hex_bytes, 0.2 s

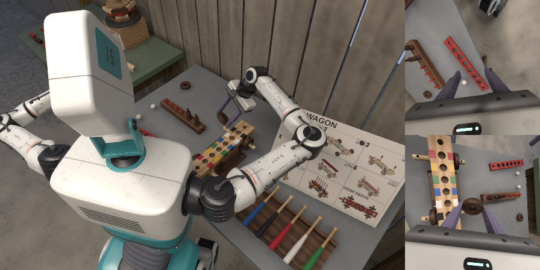R 22 818 783, -45 89 10, -46 -33 82, 59. L -453 839 828, 19 97 13, -88 22 -43, 73. Base. Camera 987, -7 76 64, 100 9 0

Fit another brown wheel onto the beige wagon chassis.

8008008008008008009CF8057F57FC8008008006D87C1800760
